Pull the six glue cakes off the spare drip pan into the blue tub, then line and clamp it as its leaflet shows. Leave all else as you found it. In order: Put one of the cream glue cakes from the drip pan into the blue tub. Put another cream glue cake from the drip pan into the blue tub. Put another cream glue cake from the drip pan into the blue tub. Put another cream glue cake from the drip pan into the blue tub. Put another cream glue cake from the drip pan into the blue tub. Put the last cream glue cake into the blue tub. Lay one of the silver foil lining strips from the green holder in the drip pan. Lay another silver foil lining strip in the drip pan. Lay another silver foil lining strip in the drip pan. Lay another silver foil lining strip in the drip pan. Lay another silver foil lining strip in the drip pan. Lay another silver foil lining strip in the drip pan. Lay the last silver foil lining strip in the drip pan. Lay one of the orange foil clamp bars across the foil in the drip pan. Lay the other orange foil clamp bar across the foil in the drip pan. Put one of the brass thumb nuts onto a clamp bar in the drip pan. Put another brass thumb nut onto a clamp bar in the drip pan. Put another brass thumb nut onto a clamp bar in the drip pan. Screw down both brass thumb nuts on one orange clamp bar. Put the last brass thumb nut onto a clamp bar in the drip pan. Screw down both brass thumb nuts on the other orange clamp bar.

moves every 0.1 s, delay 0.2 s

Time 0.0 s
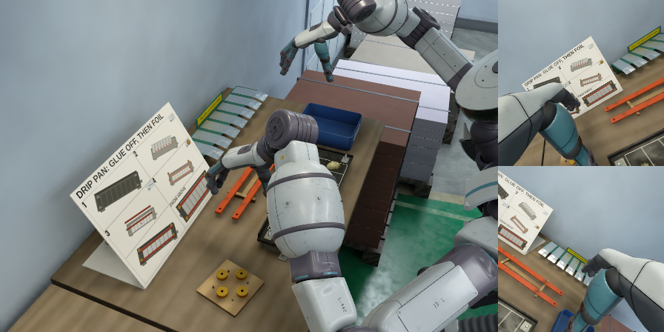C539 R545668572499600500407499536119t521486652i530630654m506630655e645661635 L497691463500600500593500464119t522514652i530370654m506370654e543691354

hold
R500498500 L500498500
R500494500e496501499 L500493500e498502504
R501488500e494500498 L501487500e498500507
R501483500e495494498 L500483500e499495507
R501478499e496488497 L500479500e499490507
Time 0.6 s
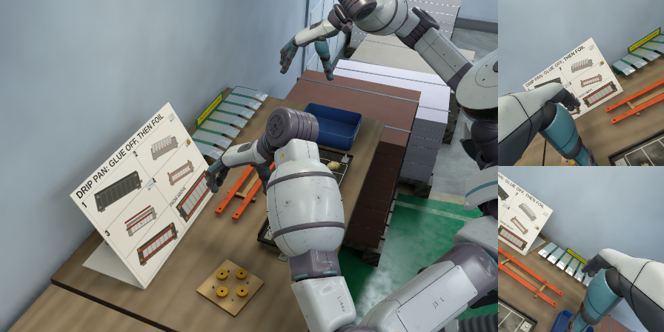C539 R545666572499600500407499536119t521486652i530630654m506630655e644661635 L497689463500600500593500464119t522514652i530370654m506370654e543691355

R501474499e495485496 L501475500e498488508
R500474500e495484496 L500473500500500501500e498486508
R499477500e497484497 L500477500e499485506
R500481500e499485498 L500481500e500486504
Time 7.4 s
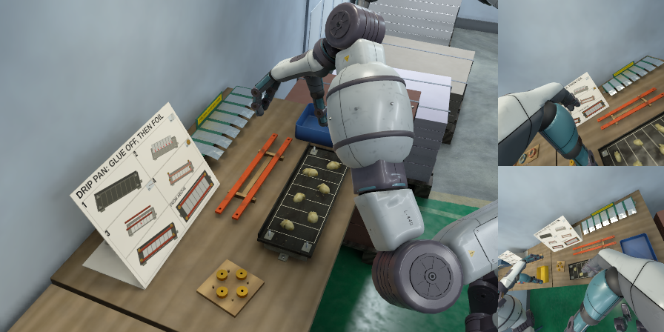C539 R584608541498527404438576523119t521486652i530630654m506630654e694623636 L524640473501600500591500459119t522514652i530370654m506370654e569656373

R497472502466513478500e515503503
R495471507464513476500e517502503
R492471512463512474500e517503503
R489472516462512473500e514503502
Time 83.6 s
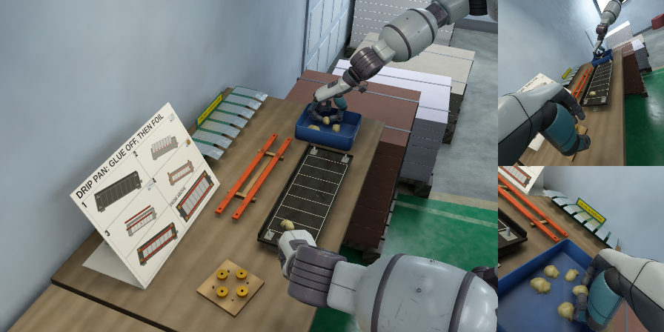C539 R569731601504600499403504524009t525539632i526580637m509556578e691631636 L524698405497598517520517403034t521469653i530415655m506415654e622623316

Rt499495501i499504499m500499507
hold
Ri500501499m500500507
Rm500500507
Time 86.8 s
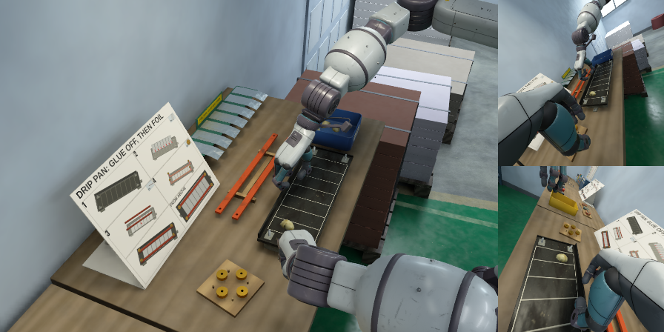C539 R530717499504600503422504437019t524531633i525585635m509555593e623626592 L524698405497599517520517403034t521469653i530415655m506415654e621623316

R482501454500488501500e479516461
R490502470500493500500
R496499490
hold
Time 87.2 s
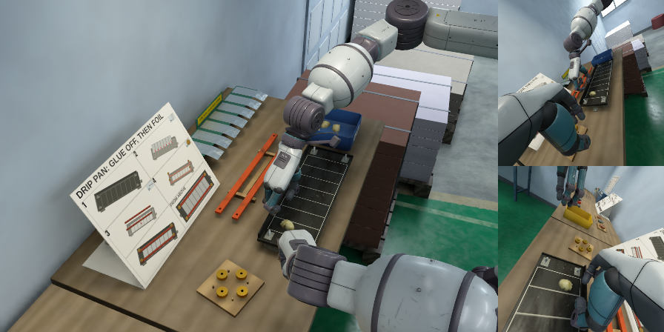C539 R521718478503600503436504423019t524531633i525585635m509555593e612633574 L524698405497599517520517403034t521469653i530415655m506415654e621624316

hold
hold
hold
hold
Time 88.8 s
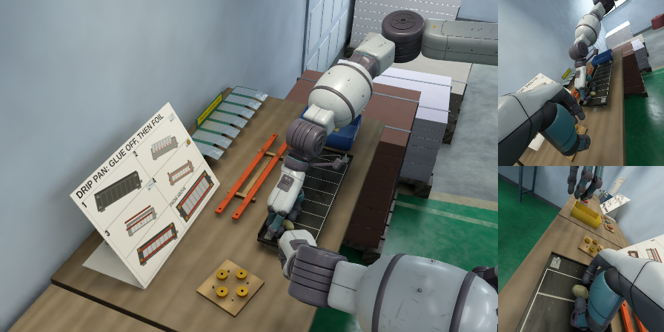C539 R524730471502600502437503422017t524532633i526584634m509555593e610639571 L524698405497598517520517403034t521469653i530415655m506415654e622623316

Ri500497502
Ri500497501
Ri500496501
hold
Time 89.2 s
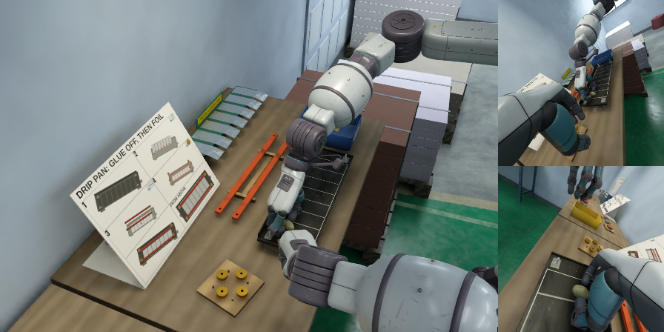C539 R524729471502600502437503422016t524531634i526580634m509555593e610639571 L524698405497598517520517403034t521469653i530415655m506415654e622623316

Ri500497502
Ri500497502
Ri500497501
Ri500496501
Ri500496501
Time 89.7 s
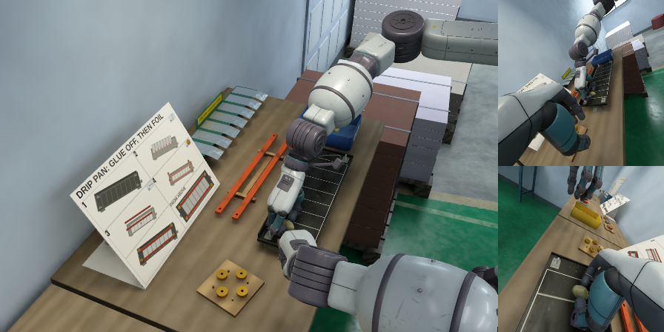C539 R524729471502600502437503422014t524531634i526576635m509555593e610639571 L524698405497598517520517403034t521469653i530415655m506415654e622623316

Rt500501500i500501501
Rt501508498i501495498m500499498
Rt501515494i502489494m500499496
Rt502519492i503483491
R501506501m500500496
Rt502519492i504481491m500500496
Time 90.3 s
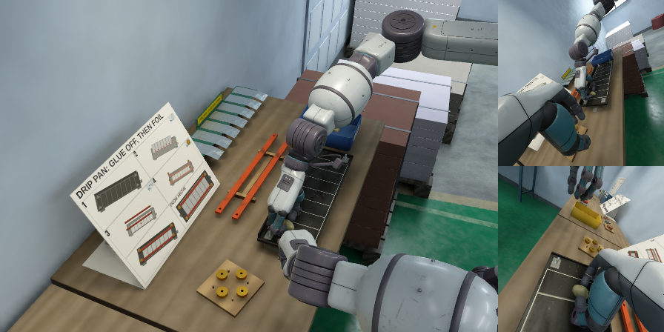C539 R524729472502600502437503422011t524534634i526577634m509554590e610639571 L524698405497598517520517403034t521469653i530415655m506415654e621623316

Rm500500496
Rm500500496
hold
R502506499501499500500m500500496
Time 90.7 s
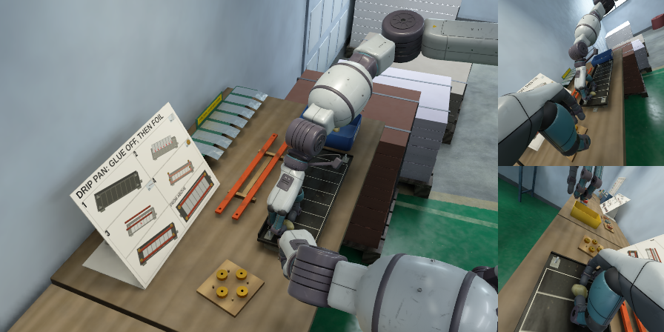C539 R524729472502600502437503423011t526534634i530576635m509554585e610639571 L524698405497598517520517403034t521469653i530415655m506415654e621623316

hold
hold
R504504501498499501500t499515493i499484493m500501498
R505502502496499503500t499513494i498486494
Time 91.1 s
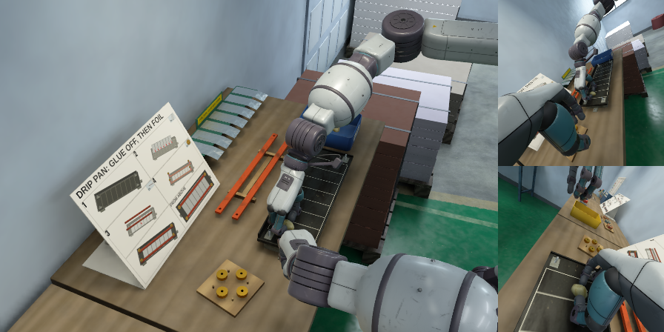C539 R524729472502600502437503423011t526534634i531576635m509554581e610639571 L524698405497598517520517403034t521469653i530415655m506415654e621623316

R505502504496499504500t500510495i499488494m500502498
R505502505496500504500t501508496i500488495
R504502505495500504500i502489495
R502501503495500503500t499507497i501490495
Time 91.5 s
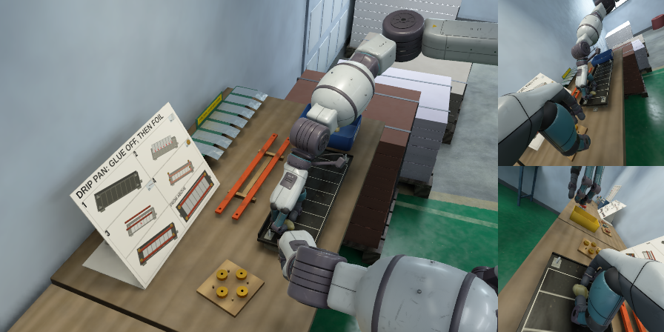C539 R525729472498600497437496422011t525535634i527577636m509556579e612641575 L524698405497598517520517404034t521469653i530415655m506415654e622623315

R500501501497500502500t499506497i502490495
Rt499505498
hold
Ri502491495
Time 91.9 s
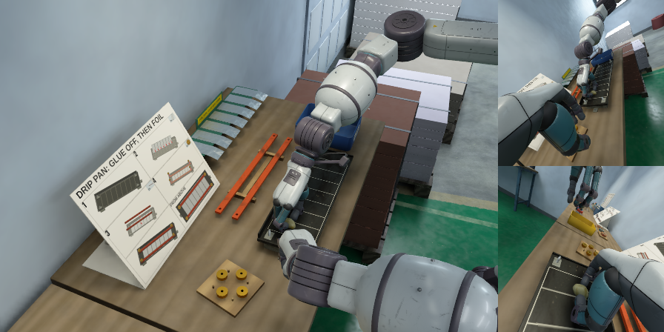C539 R526729473494599492437490423011t526535633i526577636m509556578e615643579 L524698405497598517520517403034t521469653i530415655m506415654e622623316

hold
R500499500
R500494500t498504498
R500482500e500487503
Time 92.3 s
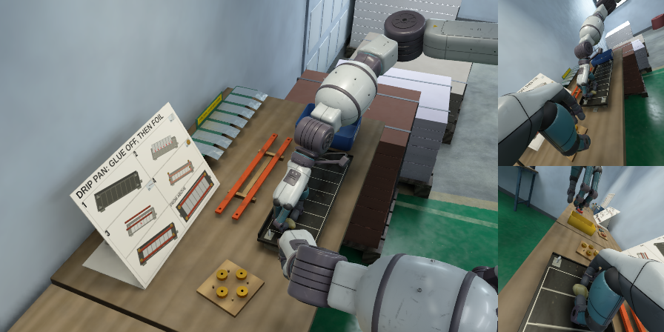C539 R526729473494599492437490423011t526535634i527577636m509556578e615643579 L524698405497598517520517403034t521469653i530415655m506415654e622623316

R501472502e501480505
R507471514e508481515
R514476527e516485526
R519487540501500499500e522490534
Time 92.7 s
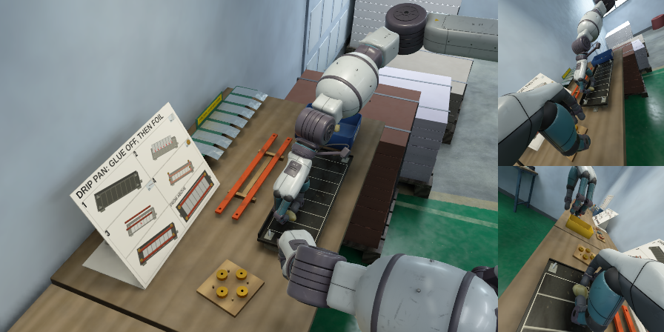C539 R526720474493599492438490423012t525534634i527577636m509556578e615638581 L524698405497598517520517403034t521469653i530415655m506415654e622623316

R522496546501500498500e526495536
R523501548501500498500e529498537
R523500548501500498500e530497535
R524502548e532499534
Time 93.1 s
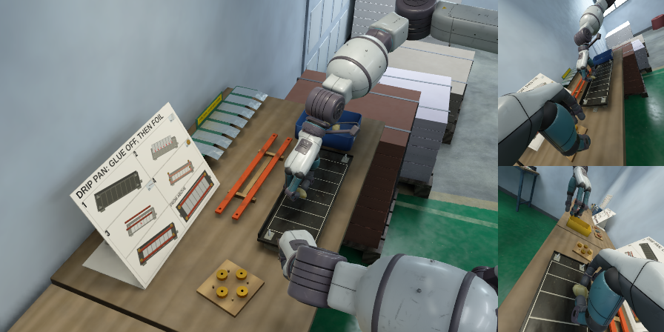C539 R535715491494600493437491423012t525534634i527577636m509556578e625633594 L524698406497598517520518404034t521469653i530415655m506415654e622623316

R523500549502500498500e533498532
R524500549e534499530
R524501548502499498500e536500529
R524501549e535501526
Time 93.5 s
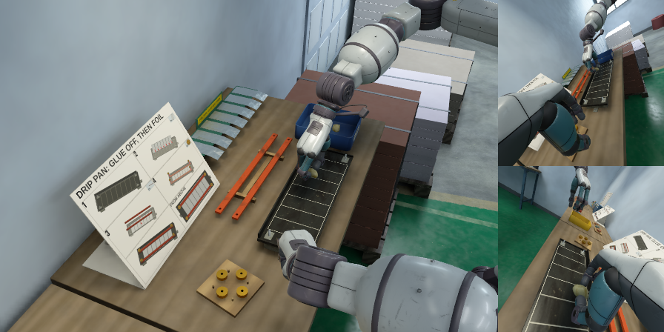C539 R545715512495600495437494423012t525534634i527577636m509556578e639631609 L524698405497598517520518404034t521469653i530415655m506415654e622623316

R523501548501500497500e538501526
R524501548501500497500e537502523
R523500548502500498500e537500521
R524502549502500498500e538501520
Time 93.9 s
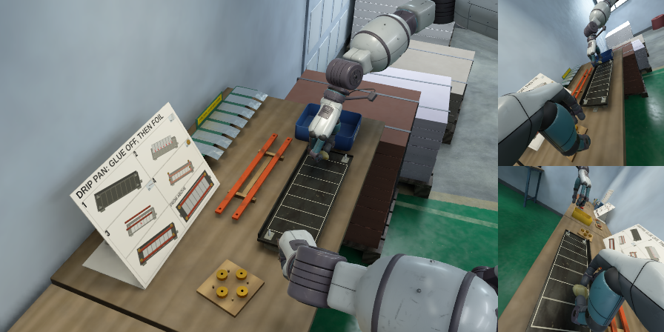C539 R556715533497600497437496422012t525534634i527577636m509556578e655632621 L524698405497598517520518404034t521469653i530415655m506415654e622623316

R524501549502500498500e538501518
R523500549e538501516
R523500548501500498500e537501514
R523501548502500497500e536502512
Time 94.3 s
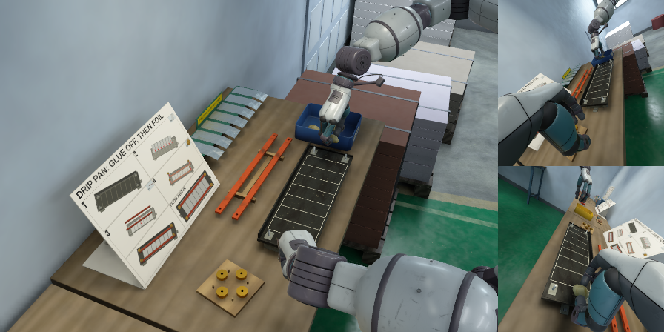C539 R566715554499600500437499422012t525534634i527577636m509556578e672632630 L524698405497598517520518404034t521469653i530415655m506415654e622623316

R523501548e535501510
R522501547501500498500e534500509
R521506543502500498500e529502507
R513519528e515507503
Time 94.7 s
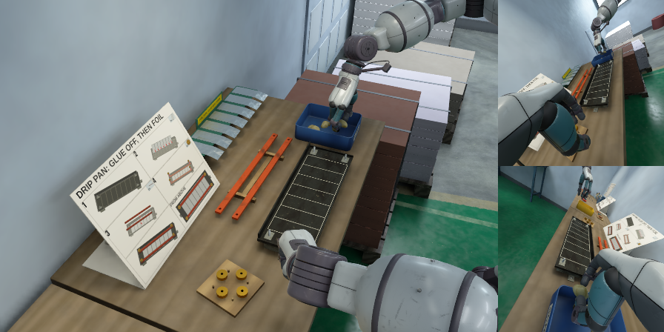C539 R577715575501600501437502422012t525534634i527577636m509556578e689632635 L524698405497598517520517404034t521469653i530415655m506415654e622623316

R505531512e502511500
R501536503e494513498
R500530500e494511498
R499516499
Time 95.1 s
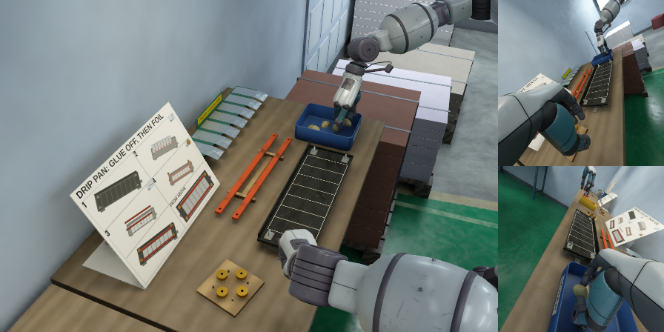C539 R582725585502600503437503422012t525534634i527577636m509556578e696635637 L524698405497598517520517403034t521469653i530415655m506415654e622623316

R501506500
hold
R500500500
Rt499503498i501493496
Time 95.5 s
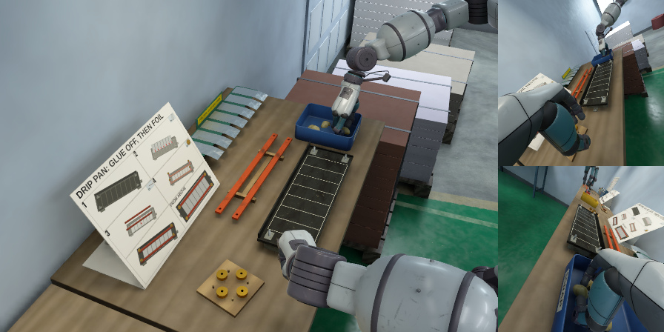C539 R582731585503600503437504422012t525534634i527577636m509556578e695639637 L524698405497598517520517403034t521469653i530415655m506415654e621623316

Rt500501500i501497499
Rt500499500i500501500
hold
Rt500499500i500502500
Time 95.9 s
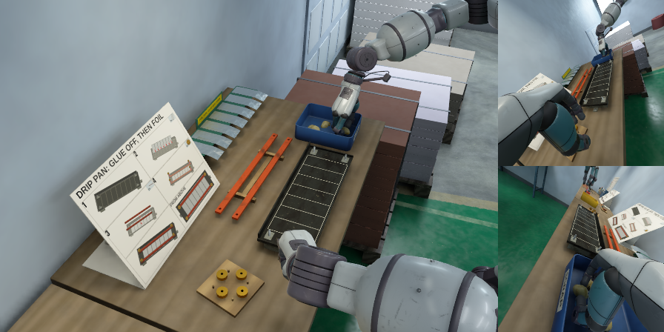C539 R582731585502600503437504422012t525534634i527577636m509556578e695639637 L524698405497598517520517403034t521469653i530415655m506415654e622623316

Rt500497500i499506500m500499505
Rt500497499m500499507
Rt500499499m500500507
Rt500501499m500500507
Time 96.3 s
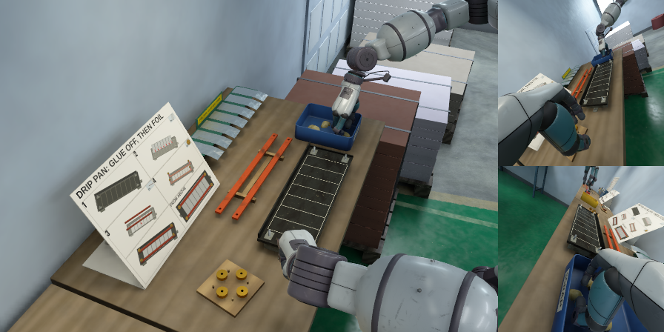C539 R582731585502600503437504422016t525532634i526581636m509555581e695639637 L524698405497598517520517403034t521469653i530415655m506415654e622623316

Ri500501499m500500507
Rm500499506
hold
hold
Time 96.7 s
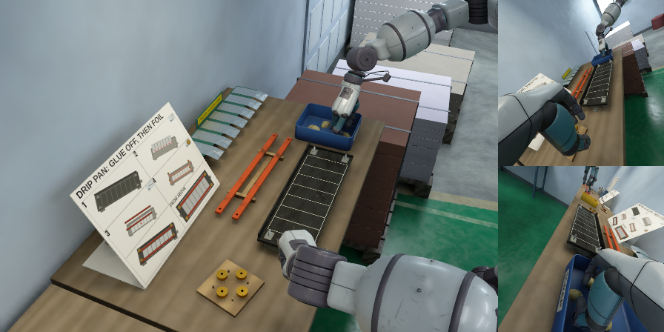C539 R582731585502600503437504422017t525532633i526583635m509555590e695639637 L524698405497598517520517403034t521469653i530415655m506415654e622623316

R500482500
R500465500
R500457500e506483502
R501459499e506483502
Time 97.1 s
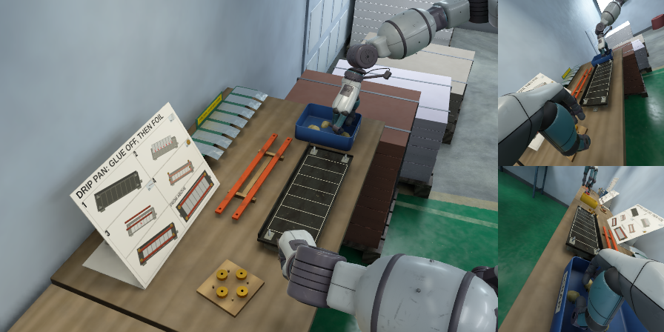C539 R582726585502600503437504422017t525532633i526584635m509554592e696638637 L524698406497598517520517403034t521469653i530415655m506415654e622623316

R500458500e505484501
R499461501e505486501
R499476500
R500493500
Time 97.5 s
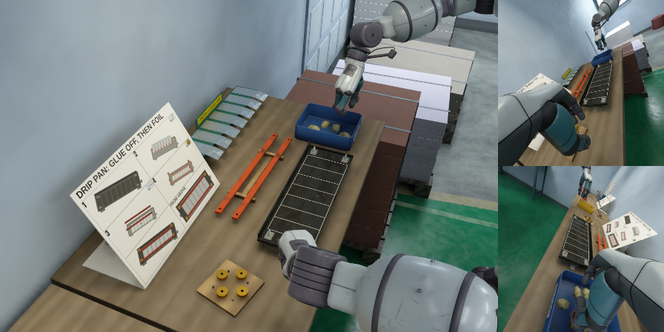C539 R582708585502600503437504422017t525532633i526584635m509554592e699631638 L524698405497598517520517403034t521469653i530415655m506415654e622623316

hold
hold
Ri500500501
Rt500498504i499505507m499500505
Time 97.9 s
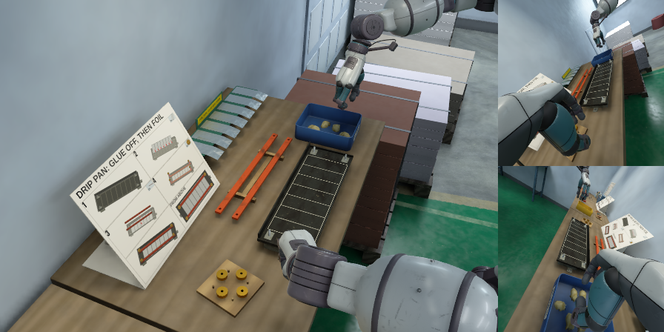C539 R582704585502600503437504422017t525532633i526584635m509554592e699629638 L524698405497598517520517403034t521469653i530415655m506415654e622623316

Rt500485516i499519517m499504525
Rt501468520i501535518m497529551
Rt498462514i503534511m497558553
Rt498470504i505525501m498569534
Rt497484498
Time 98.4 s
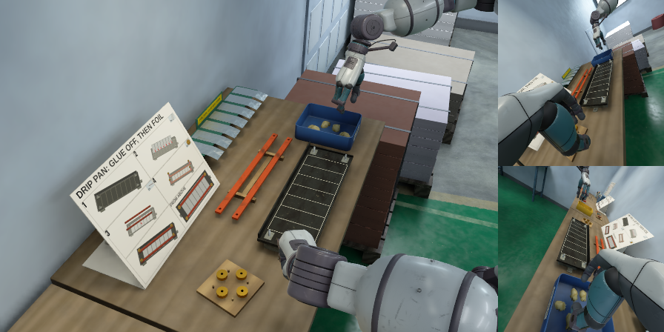C539 R582704585502600503437504422045t525517649i525605653m507559621e699629638 L524698405497598517520517403034t521469653i530415655m506415654e622623316

Rm501523500
hold
hold
Rm500501500
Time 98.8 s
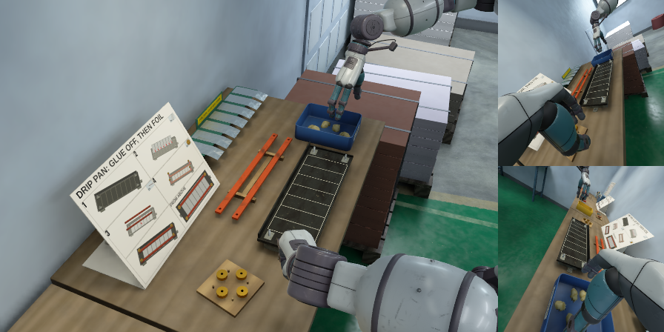C539 R582704585502600503437504422119t522487652i529630654m505627655e699629638 L524698405497598517520517403034t521469653i530415655m506415654e622623316

hold
hold
hold
R491500507499506504500t500504501i500497501m500499500
R482500514498512509500t500510502i500493501m500495500
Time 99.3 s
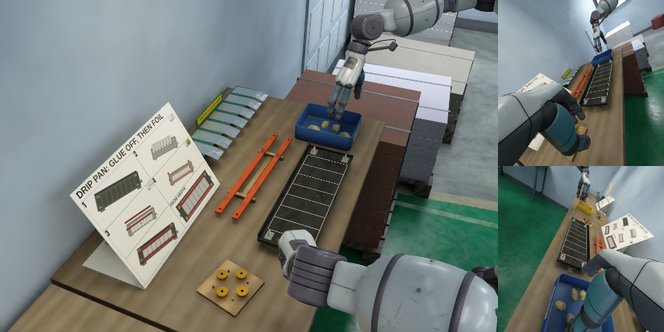C539 R582704585502600503437504422119t522486652i529630653m506630654e699629638 L524698405497598517520517403034t521469653i530415655m506415654e622623316

R479501517497515511500t500513501i500490501m500492500
R479502517497515511500t500513501i500490500m500490500e509502501
R479501517498515511500t500512500i500490500m500489500
R478500516498515511500t499511500i500490500m500489500
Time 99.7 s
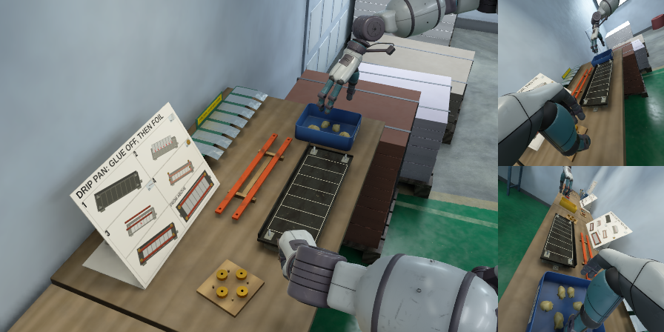C539 R574704590491600500425493434104t522498653i529620655m506624654e702630638 L524698405497598517520517403034t521469653i530415655m506415654e622623316

R479501516498515511500t500511500i500490500m500489500
R479501516498515511500t500511500i500489500m500489500
R479501516498515511500t500511500i500489500m500489500
R479502516498515512500t500510500i500489500m500489500
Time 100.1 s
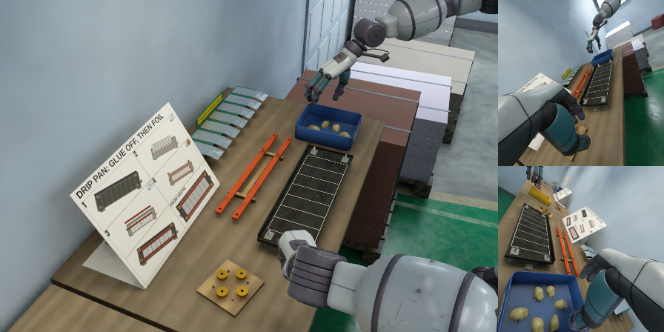C539 R564704598476597501414479453077t521511653i529608655m506610654e705631638 L524698405497598517520517403034t521469653i530415655m506415654e622623316

R480501514498514511500t500508500i500489500m500489500
R481501513498513510500t500508500i500489500m500489500
R480501513498514511500t500508500i501495500m500489500
R479502515498515511500t500502500i501495500m500495500
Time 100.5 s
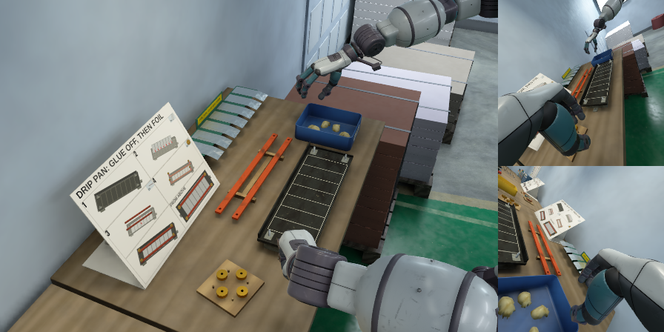C539 R555704604463593504410465473051t521523653i529593655m506596654e705634638 L524698405497598517520517403034t521469653i530415655m506415654e622623316

R478501516498515512500t500502500i500497500m500495500
R477501516498515512500m499500500
R478502515498515512500t500499500m500500501
R477501515498516512500t500500499i500499500m500501500
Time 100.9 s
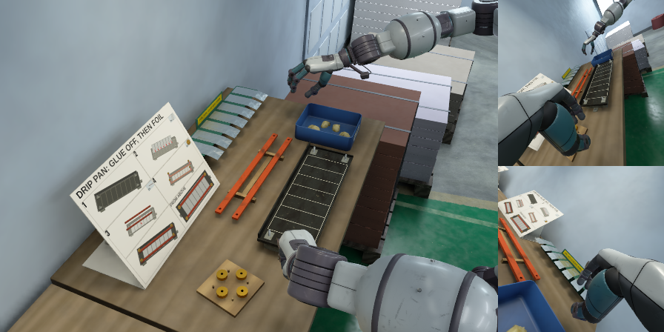C539 R545704611451586509413451493039t521528653i530587655m506587654e704650637 L524698405497598517520517403034t521469653i530415655m506415654e622623316

R477502515499516511500t500504499i500497499m500498499
R477502515499516511500t500502500i501500500m500498500
R478502515498516512500t500503500i500498500m500499500
R478502514498515512500t500506499i500496499m500498499e482541478
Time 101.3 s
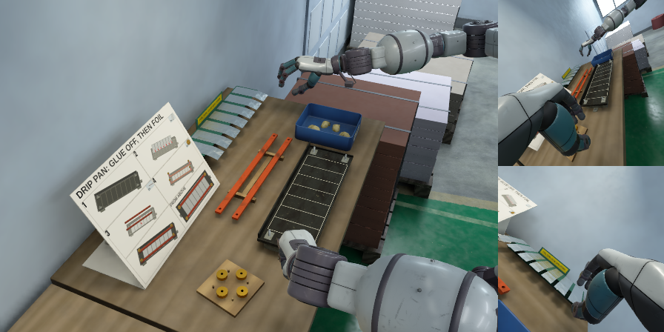C539 R535704618441579519422439514036t521529653i530585654m506587654e700669631 L524698405497598517520517403034t521469653i530415655m506415654e622623316

R484502511500511508500t500499500i500501500m500499500
R493500505501506504500
Rt500497501m500501501
hold
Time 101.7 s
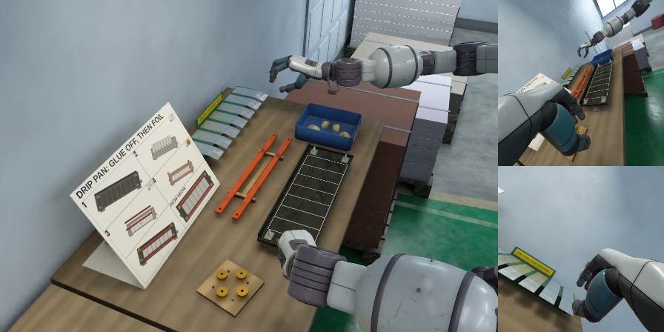C539 R527705624436571528434430528032t521532652i530584654m506586654e693684624 L524698405497599517520517403034t521469653i530415655m506415654e622623316

hold
hold
hold
R490516504
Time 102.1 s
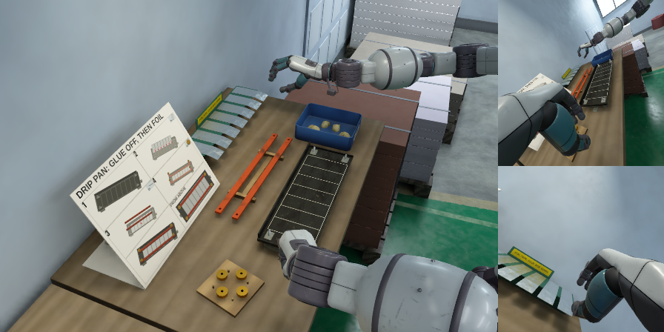C539 R527704624435571529435429529036t521530653i530586654m506586655e693685623 L524698405497598517520517403034t521469653i530415655m506415654e622623316

R481530509
R477536511
R478531511e481514485
R481520508e482508489
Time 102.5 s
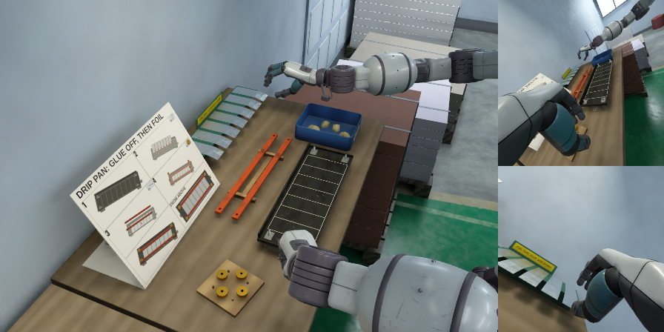C539 R522712626435571529435429529036t521530653i530586654m506586655e689689620 L524698405497599517520517403034t521469653i530415655m506415654e622623316

R484508507
R486503506
R487503505t500502500i500499500m500498500
R493500504t500506500i500495500m500495500
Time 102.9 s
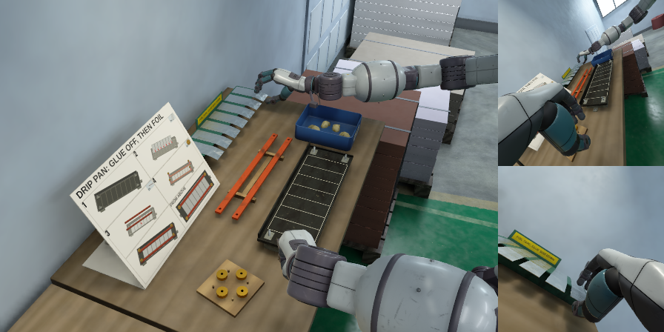C539 R514720630435571529435429529036t521530653i530586654m506586655e682693615 L524698405497599517520517403034t521469653i530415655m506415654e621623316

R499497501m500495500
R503494499t500505500i500495500m500495500
R504494498t500504500i500495500m500495500
R503495499t500504500i500495500m500495500
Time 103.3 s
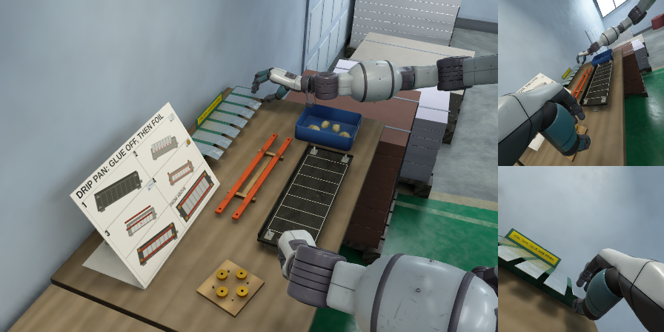C539 R512720631435571529435429529026t521535653i530582655m506582655e678693614 L524698405497598517520517403034t521469653i530415655m506415654e621623316

R502495499t500504500i500495500m500495500
R502495499t500504500i500495500m500495500
R503495499t500504500i500495500m500495500
R503495499t500504500i500495500m500494500
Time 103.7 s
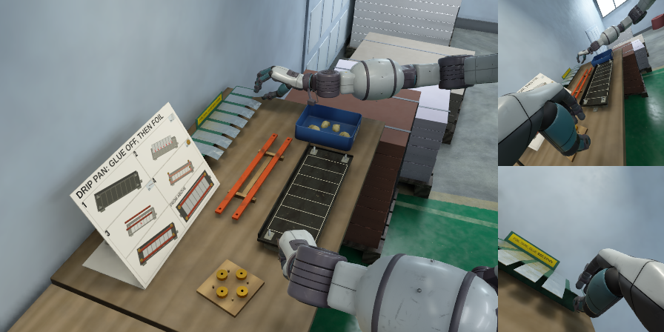C539 R513717631435571529435429529015t522540653i530576655m506576655e680692615 L524698405497598517520517403034t521469653i530415655m506415654e622623316

R503495499t500504500i500495500m500494500
Rt500505500i500495500m500494500
Rt499505500i500494500m500495500
Rt499505500
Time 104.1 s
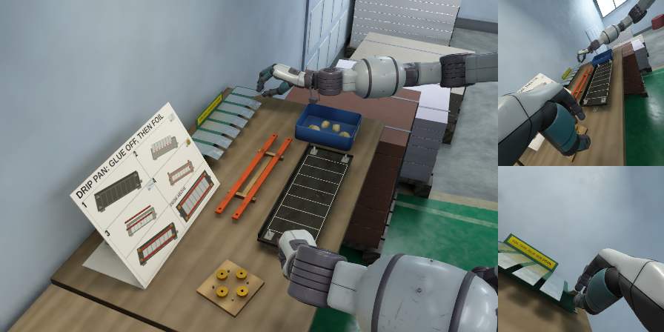C539 R514715630435571529435429529004t522545653i530570655m506568655e681691616 L524698405497598517520517403034t521469653i530415655m506415654e622623316

R500500500i500498499
Rt500505498i500497498m500497498
Rt501509496i499494497m500496497
Rt501512495i499492497m501495497
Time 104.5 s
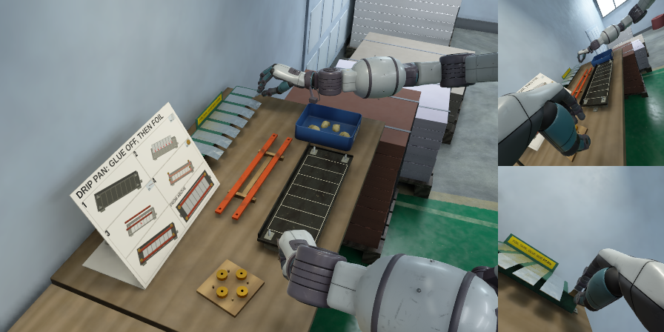C539 R514715630435571529435429529000t521547654i530566655m506566656e681691616 L524698405497598517520517403034t521469653i530415655m506415654e622623316

hold
R500496500
R502478499i500494498e502485509
R505458498e504474516
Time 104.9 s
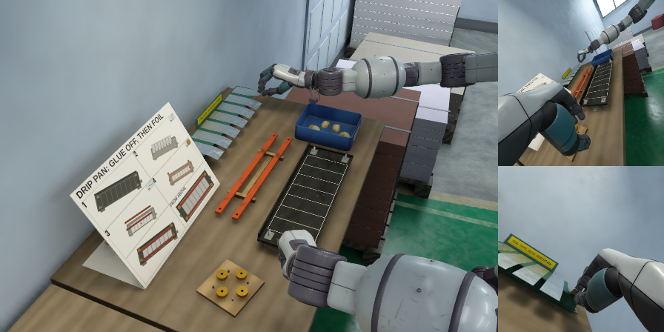C539 R514715630435571529435429529000t521548653i529565654m506565654e681691616 L524698405497598517520517403034t521469653i530415655m506415654e622623316

R508448495e505471517
R509452492e505475515
R510462484e505482511
R512475474e506491507
